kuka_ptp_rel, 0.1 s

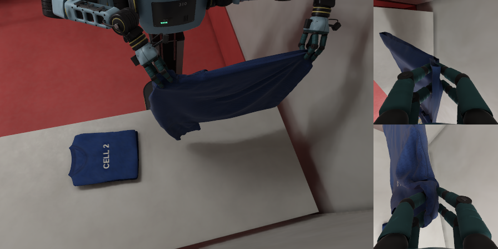R joints 146 52 -114 110 106 -53 59, 526 -118 611, 66 42 -62, 73 -17 66, 0, tips 18 -8 132, 19 7 133, -19 7 132, -19 -5 132. L joints 115 79 -75 89 -80 83 8, 526 423 611, 68 -25 -69, 71 0 70, 0, tips 19 5 132, 19 -10 132, -19 0 129, -19 14 130. Torso joints 840. Base. Camera 989 -185 1362, -36 13 -93, 22 97 5

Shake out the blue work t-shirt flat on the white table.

R: PTP_REL {A1 -0.07, A2 -0.05, A3 -0.01, A4 -0.10, A5 0.02, A6 0.03, A7 -0.06}
L: PTP_REL {A1 -0.03, A2 -0.08, A3 -0.03, A4 -0.10, A5 -0.02, A6 -0.03, A7 -0.02}
SET_base({forward 1.1, left -0.1, turn_left -0.01})
